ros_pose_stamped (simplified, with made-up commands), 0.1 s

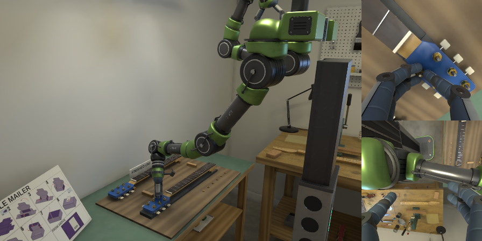R 221 -274 1747, -17 4 -98, 99 0 -17, 90, tips 0 -54 146, 12 53 147, -12 53 147. L 572 180 927, 0 -2 -100, -58 81 -2, 1, tips 0 10 145, 12 -8 146, -12 -7 146. Base. Camera -215 1189 1672, 53 -81 -27, -84 -55 1
right_pose: {position: {x: 0.2213, y: -0.2740, z: 1.7472}, orientation: {x: -0.705, y: -0.704, z: 0.046, w: 0.076}}
right_gripper: {position: 0.0900}
right_thumb: {thumb_x: 0.0000, thumb_y: -0.0540, thumb_z: 0.1458}
right_index: {index_x: 0.0115, index_y: 0.0530, index_z: 0.1468}
right_middle: {middle_x: -0.0115, middle_y: 0.0530, middle_z: 0.1468}
left_pose: {position: {x: 0.5723, y: 0.1802, z: 0.9268}, orientation: {x: 0.305, y: -0.952, z: 0.009, w: 0.001}}
left_gripper: {position: 0.0007}
left_thumb: {thumb_x: 0.0000, thumb_y: 0.0103, thumb_z: 0.1453}
left_index: {index_x: 0.0115, index_y: -0.0080, index_z: 0.1463}
left_middle: {middle_x: -0.0115, middle_y: -0.0071, middle_z: 0.1458}
base: {forward: 0.0000, left: 0.0000, turn_left: 0.000}

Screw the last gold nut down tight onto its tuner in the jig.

right_pose: {position: {x: 0.2216, y: -0.2743, z: 1.7471}, orientation: {x: -0.705, y: -0.704, z: 0.045, w: 0.076}}
right_gripper: {position: 0.0901}
right_thumb: {thumb_x: 0.0000, thumb_y: -0.0543, thumb_z: 0.1458}
right_index: {index_x: 0.0115, index_y: 0.0526, index_z: 0.1468}
right_middle: {middle_x: -0.0115, middle_y: 0.0526, middle_z: 0.1468}
left_pose: {position: {x: 0.5735, y: 0.1801, z: 0.9269}, orientation: {x: -0.048, y: -0.999, z: 0.001, w: -0.001}}
left_gripper: {position: 0.0000}
left_thumb: {thumb_x: 0.0000, thumb_y: 0.0029, thumb_z: 0.1425}
left_index: {index_x: 0.0115, index_y: -0.0035, index_z: 0.1446}
left_middle: {middle_x: -0.0115, middle_y: -0.0040, middle_z: 0.1445}
base: {forward: 0.0001, left: -0.0001, turn_left: 0.000}
